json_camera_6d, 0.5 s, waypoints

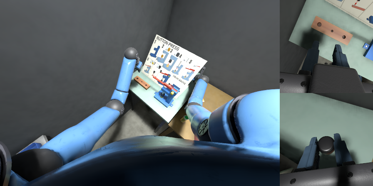R 531 -169 951, 17 -31 94, 98 15 -13, 31. L -20 -189 762, 13 14 98, 88 44 -18, 30. Base. Camera 800, 0 -51 -86
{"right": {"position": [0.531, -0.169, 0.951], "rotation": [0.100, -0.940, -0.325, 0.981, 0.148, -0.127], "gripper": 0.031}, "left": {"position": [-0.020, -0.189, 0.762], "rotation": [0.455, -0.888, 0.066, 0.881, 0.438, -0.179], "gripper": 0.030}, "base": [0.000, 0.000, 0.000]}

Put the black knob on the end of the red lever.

{"right": {"position": [0.526, -0.127, 0.839], "rotation": [-0.007, -0.989, -0.145, 0.982, 0.021, -0.188], "gripper": 0.000}, "left": {"position": [-0.022, -0.189, 0.762], "rotation": [-0.288, -0.933, 0.215, 0.951, -0.306, -0.053], "gripper": 0.030}, "base": [0.000, 0.000, 0.000]}
